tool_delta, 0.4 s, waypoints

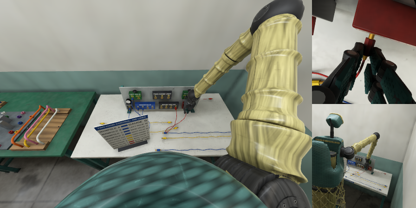R 275 761 585, 0 99 15, 100 0 1, 14. Base. Head -16 49. Camera 872, 0 75 66, 100 0 0

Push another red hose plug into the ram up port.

R514499499500501500486 B500500500
